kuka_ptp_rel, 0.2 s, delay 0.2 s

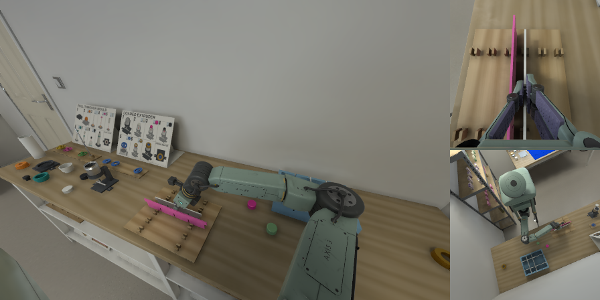R joints 19 92 -88 125 -93 59 11, 500 401 847, -5 53 -85, 99 11 0, 4. Torso joints 617. Base. Camera 235 42 1369, 75 40 -53, 47 -88 0

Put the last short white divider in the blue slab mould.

PTP_REL {A1 -0.06, A2 0.74, A3 1.40, A4 -0.27, A5 1.50, A6 0.73, A7 -0.24}
GRIP(0.0)
